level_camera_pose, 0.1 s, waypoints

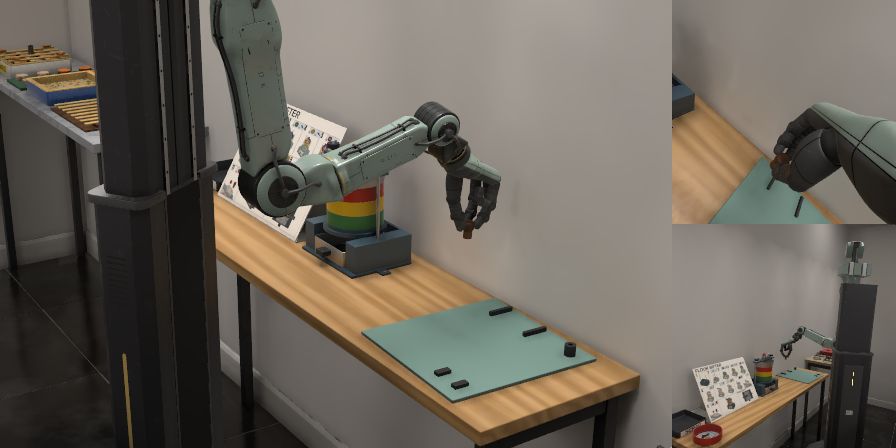R 264 765 2088, -1 100 2, 76 -1 65, 14, tips 19 38 148, 31 69 149, 7 72 149, -14 52 67. Base. Camera 966, 0 35 94, 100 0 0
R566691772499600502576499565014t500500500i500500500m500500500r500500500 B500500500

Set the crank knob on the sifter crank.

R549678795497600504573499568001t503527490i498487495m500486494r500500501 B501500500
